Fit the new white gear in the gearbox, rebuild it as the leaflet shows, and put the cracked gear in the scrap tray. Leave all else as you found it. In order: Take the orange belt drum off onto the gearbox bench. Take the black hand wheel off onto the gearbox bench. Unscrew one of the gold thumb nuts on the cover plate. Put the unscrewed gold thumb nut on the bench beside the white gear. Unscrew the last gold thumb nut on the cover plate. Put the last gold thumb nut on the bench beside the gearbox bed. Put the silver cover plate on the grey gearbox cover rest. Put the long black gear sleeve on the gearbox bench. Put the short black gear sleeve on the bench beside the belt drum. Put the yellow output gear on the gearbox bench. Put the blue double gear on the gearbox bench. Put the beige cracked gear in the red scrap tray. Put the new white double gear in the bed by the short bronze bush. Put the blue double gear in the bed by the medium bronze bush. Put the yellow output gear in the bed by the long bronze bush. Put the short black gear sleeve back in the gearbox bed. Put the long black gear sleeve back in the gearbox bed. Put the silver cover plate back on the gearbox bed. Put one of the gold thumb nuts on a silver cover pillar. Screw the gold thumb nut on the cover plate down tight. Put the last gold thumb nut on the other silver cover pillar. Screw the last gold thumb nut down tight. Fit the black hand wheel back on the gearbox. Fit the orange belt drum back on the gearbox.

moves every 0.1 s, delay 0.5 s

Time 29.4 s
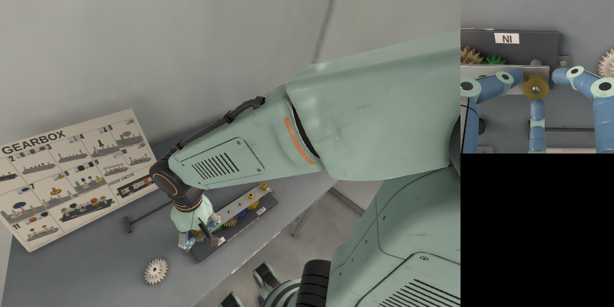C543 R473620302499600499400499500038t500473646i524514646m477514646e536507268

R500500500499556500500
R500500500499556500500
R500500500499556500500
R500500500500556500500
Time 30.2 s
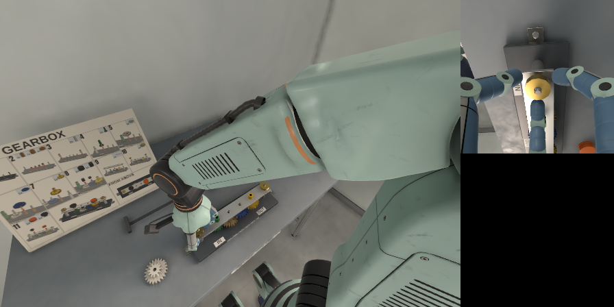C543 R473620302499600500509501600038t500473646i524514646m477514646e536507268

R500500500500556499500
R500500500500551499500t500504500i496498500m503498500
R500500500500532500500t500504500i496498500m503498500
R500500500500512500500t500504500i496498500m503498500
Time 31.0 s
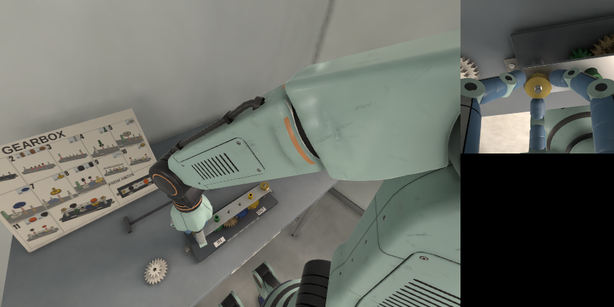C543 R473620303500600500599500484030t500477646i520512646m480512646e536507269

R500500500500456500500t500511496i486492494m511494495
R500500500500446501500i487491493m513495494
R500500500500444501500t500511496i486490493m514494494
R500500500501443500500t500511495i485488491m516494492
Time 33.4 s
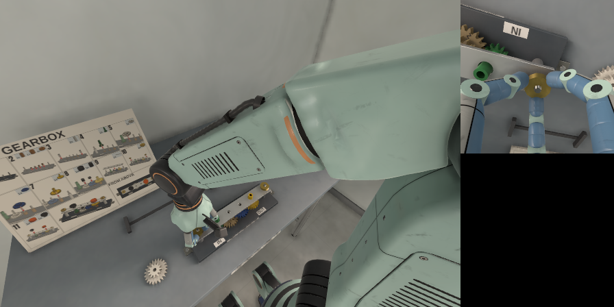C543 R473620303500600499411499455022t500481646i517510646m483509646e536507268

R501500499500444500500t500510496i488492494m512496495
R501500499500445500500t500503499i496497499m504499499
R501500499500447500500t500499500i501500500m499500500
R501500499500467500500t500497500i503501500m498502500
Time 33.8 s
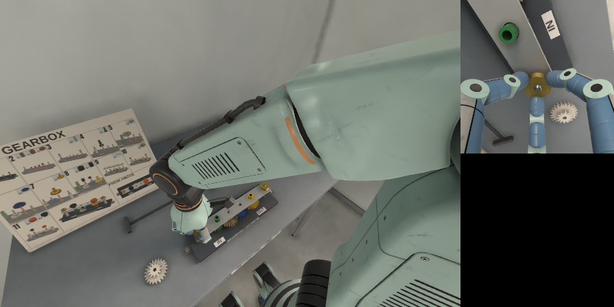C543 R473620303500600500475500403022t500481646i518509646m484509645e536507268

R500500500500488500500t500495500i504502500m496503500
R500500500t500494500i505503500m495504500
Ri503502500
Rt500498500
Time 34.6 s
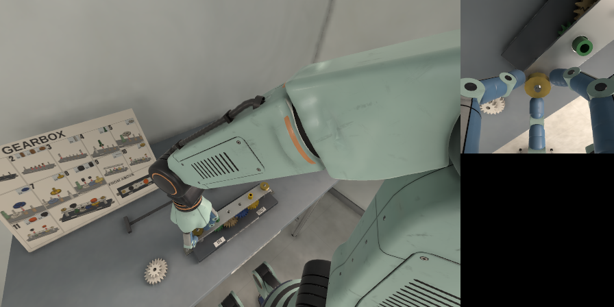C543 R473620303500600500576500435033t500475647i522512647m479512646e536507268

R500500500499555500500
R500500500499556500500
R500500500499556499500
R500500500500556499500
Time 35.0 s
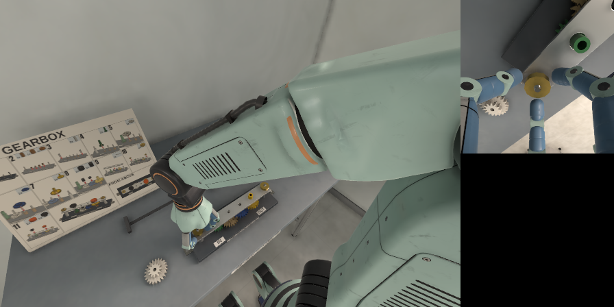C543 R473620303500600500566500425037t500473647i524513647m477513646e536507268

R500500500500556500500
R500500500500555500500
R500500500499556500500
R500500500499556500500
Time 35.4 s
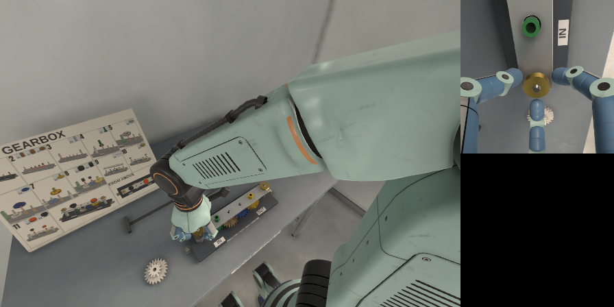C543 R473620303499600500491499400037t500473647i524513647m477513646e536507268

R500500500499556500500
R500500500500555500500
R500500500500556500500
R500500500499555500500
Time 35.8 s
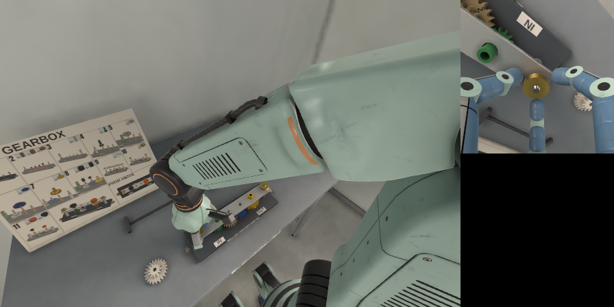C543 R473620303500600500420500440037t500473647i524513647m477513646e536507268

R500500500499556500500
R500500500499556500500
R500500500500556500500
R500500500500555500500
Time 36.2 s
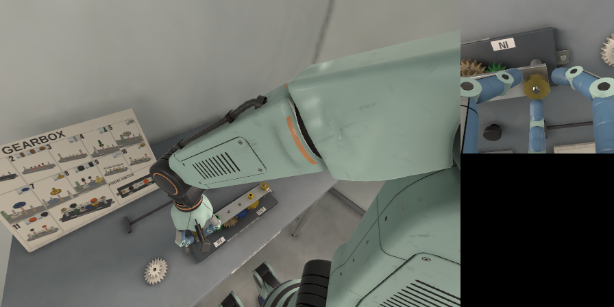C543 R473620303499600500402500519037t500473647i524513647m477513646e536507268

R500500500499556500500
R500500500499556500500
R500500500500556499500
R500500500500555499500
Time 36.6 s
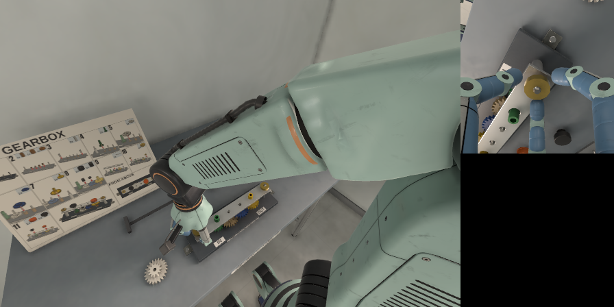C543 R473620302499600499449500586037t500473647i524513647m477513646e536507268

R500500500500556500500
R500500500500555500500
R500500500500555500500t500505500i495498500m503498501
R500500500500556500500
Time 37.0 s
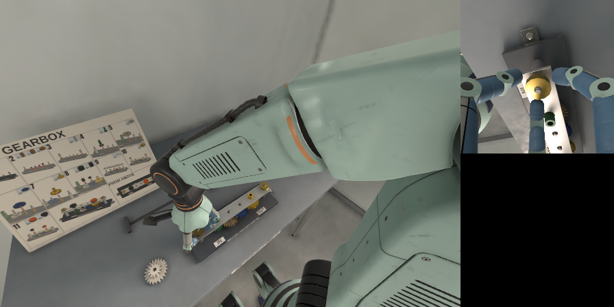C543 R473620303499600499529501596037t500473647i524513647m477513646e536507268

R500500500500552500500t500505500i495497500m504498500
R500500500500532500500t500505500i495497500m505497500
R500500500500512500500t500505500i495497500m505497500
Rt500500499i499500500m505497500
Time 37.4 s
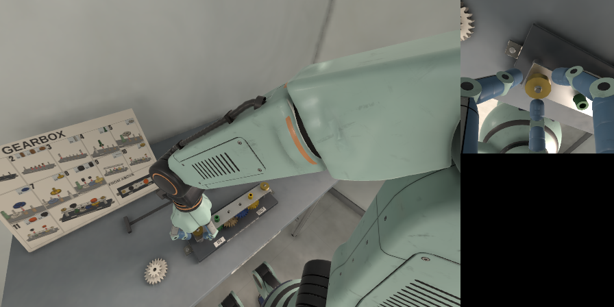C543 R473620303500600500590500543037t500473647i524513647m477513646e536507268

Rt500503499i495498498m503498499
R500501499500496500500t500509496i489494494m509495495
R500501500500476500500t500512495i485492492m512493493
R500500500500456500500
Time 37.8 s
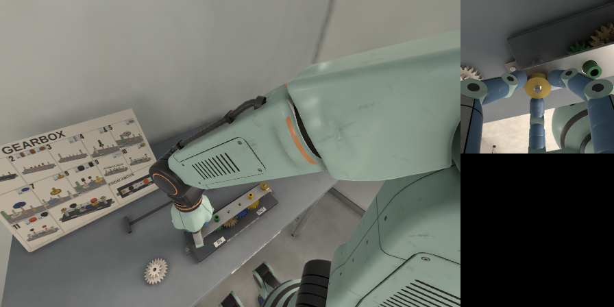C543 R473620303500600500597500475027t500479647i519510647m481511647e536507268

R500500499500446500500t500512495i485492493m514494493
R500500499500444500500t500513495i484490492m515493492
R500500500500444500500t500514494i482489491m517492491
R500500500500444501500
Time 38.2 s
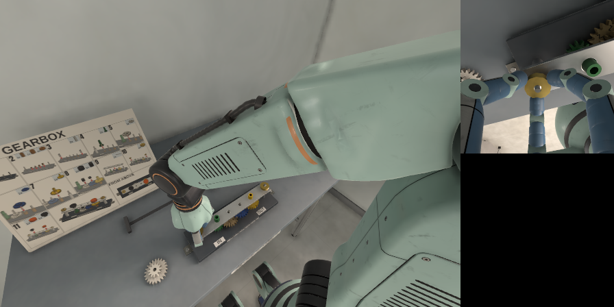C543 R473620303500600500597500475024t500480647i518510647m483509647e536507268

R500500500500444501500
R500500500501444500500t500513494i483488490
R500500500501444500500
R500500500500444500500
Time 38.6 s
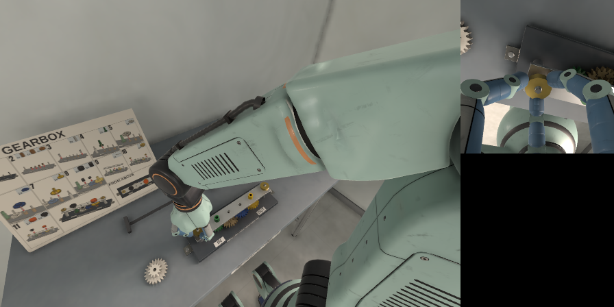C543 R473620302500600500588500547023t500481646i517510647m483509647e536507268

R500500500500445500500
R499500500500444500500
R499500500500445500500
R499500500500444500500
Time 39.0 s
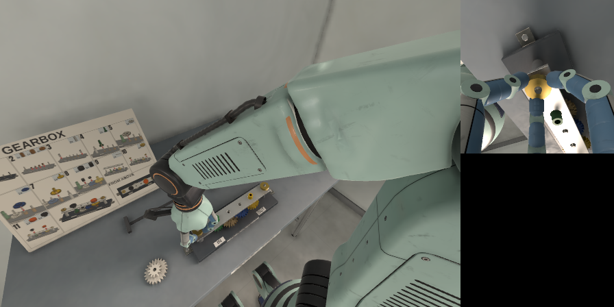C543 R473620303500600500525500597022t500481646i517510647m483509647e536507268

R499500500501444501500
R499500500501445501500
R499499500500444500500i484490491m518492490
R499500500500444500500
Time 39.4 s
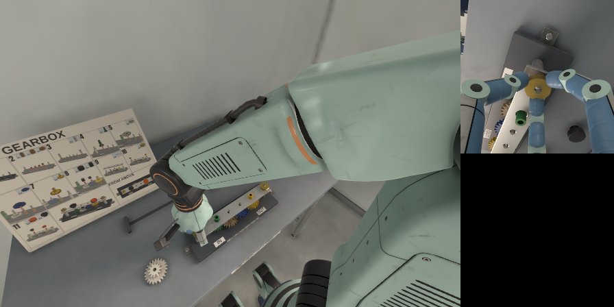C543 R473620303500600500445500583022t500481646i517509647m483509647e536507268

R499500499501444500500
R499499499501444500500
R499500499500444500500
R499500499500444500500
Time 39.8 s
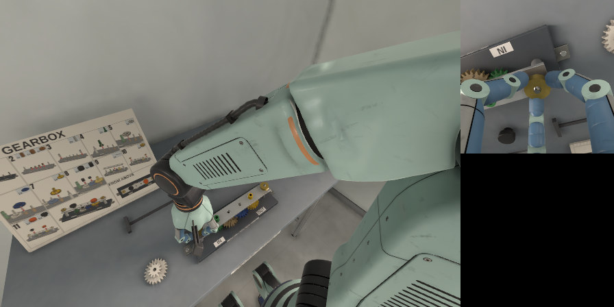C543 R473620303499600500401499515022t500481646i517509647m482509647e536507268

R499499499500444501500
R499499499500445501500
R500500499501444500500i483492491m517492491
R500500499501444500500t500511496i487494494m513494494
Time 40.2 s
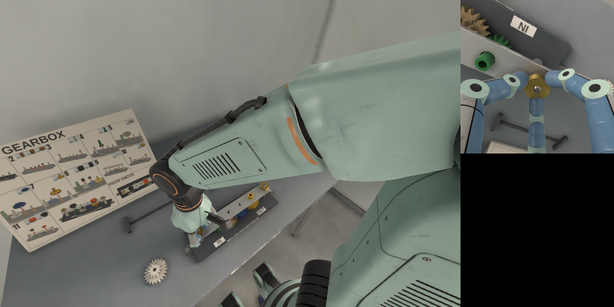C543 R473620303500600500422500437022t500480647i517508647m483509646e536507268

R500499499500444500500t500504499i495498498m505498498
R500499499500447500500t500499500i501500500m499500500
R500500499500468500500t500497500i503501500m497502500
R500500499500489500500t500495500i504501500m496503500
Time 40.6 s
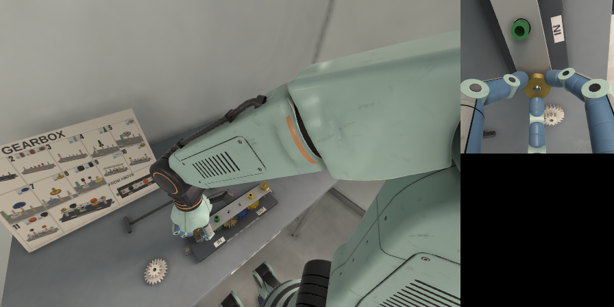C543 R473620303499600499495499400022t500480647i518508647m483509646e536507268

Rt500494499i505504499m495504500
Rt500496499
Rt500499500i502503500
R500500500500504501500i500501500
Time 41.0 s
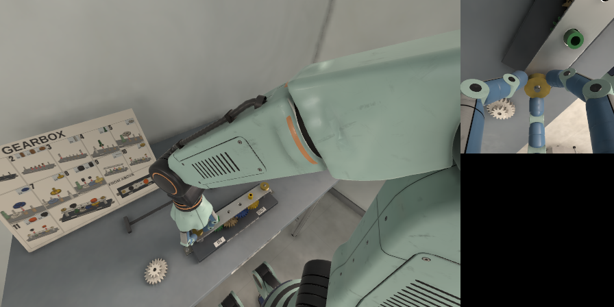C543 R473619303500600500570500428025t500479647i519509647m482509647e536507268

R500500500500523500500
R500500500499544500500
R499500500499553500500
R500500500500555500500
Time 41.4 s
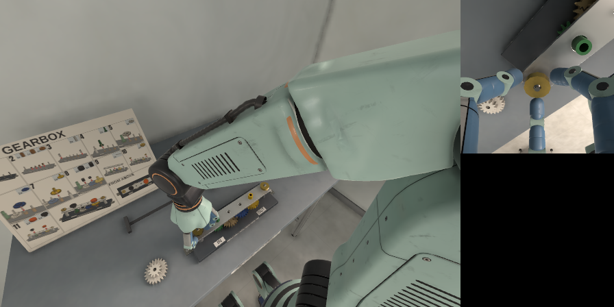C543 R473619302500600500576500435037t500473646i523512646m478513646e536507268

R500500500500556499500
R500500500499556500500
R500500500499556500500
R500500500500556500500
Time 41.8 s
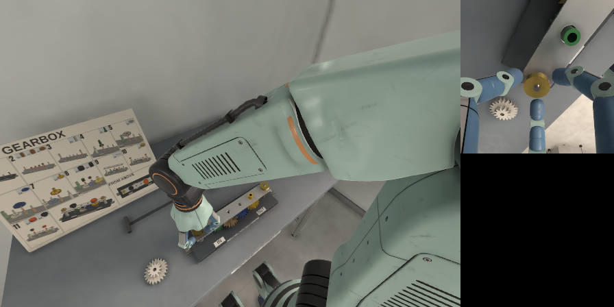C543 R473619302499600499550500413038t500473647i524513646m477513647e537507268

R500500500500555499500
R500500500499555500500
R500500500499555500500
R500500500499556500500
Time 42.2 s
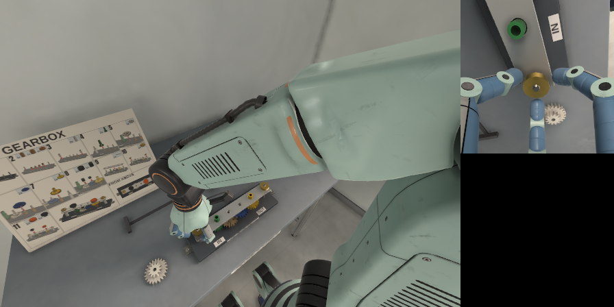C543 R473619302499600500470499404038t500473647i524513646m477513647e537507268

R500500500500556500500
R500500500500555500500
R500500500499555500500
R500500500499556500500
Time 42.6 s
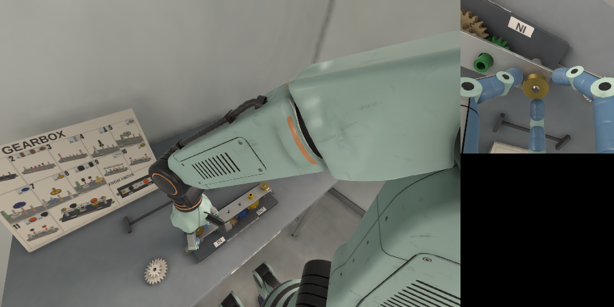C543 R473619302500600500409499458038t500473647i524513646m477513647e537507268

R500500500499556500500
R500500500500556500500
R500500500500555499500
R500500500499555500500
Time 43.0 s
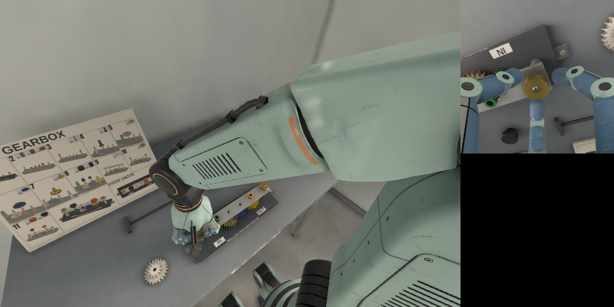C543 R473619302499600500408499539038t500473647i524513646m477513647e537507268

R500500500499556500500
R500500500500556500500
R500500500500556500500
R500500500500556500500
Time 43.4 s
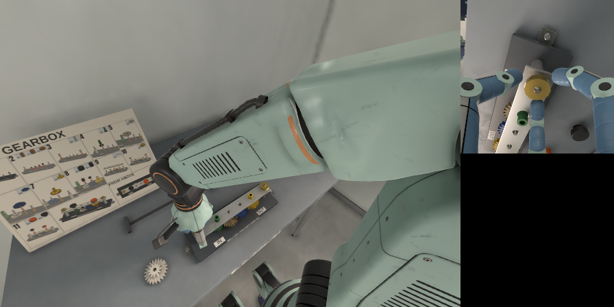C543 R473619302499600500468500595038t500473647i524513646m477513647e537507268

R500500500500556500500
R500500500499556500500t500506500i496498500m504498500
R500500500499556500500
R500500500500552499500t500506500i496498500m504498500
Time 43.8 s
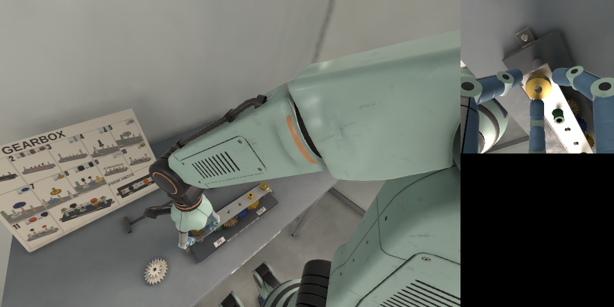C543 R473619302500600500548501588038t500473647i524513646m477513647e536507268

R500500500500532499500t500506500i496498500m504497500
R500500500500512500500t500506500i498499500m504497500
Rt500500499i500501500m504497500
Rt500504498i495497498m503498498
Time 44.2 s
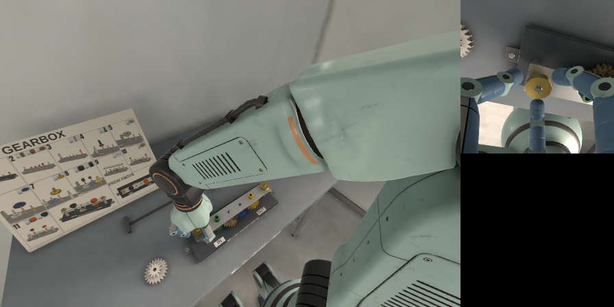C543 R473619302499600500597501523035t500475647i523513646m477513647e537507268

R500501500500496500500t500510495i489494495m509495495
R500500500500476500500t500513495i487492494m511494494
R500500500500456500500
R500500500500447500500i489491494m511493494
